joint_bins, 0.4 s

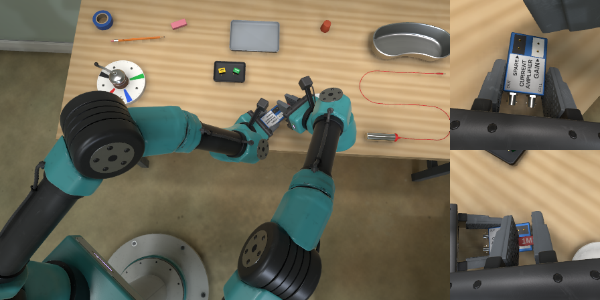R joints -10 69 48 38 56 86, 820 24 83, 12 79 -60, 99 -14 1, 19. L joints -16 59 92 39 -29 134, 763 36 26, 81 -12 -57, -15 -99 0, 44. Camera 445 -83 946, 18 16 -97, 66 -75 0

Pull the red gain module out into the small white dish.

130 129 123 129 124 131 0 128 128 128 128 128 128 94
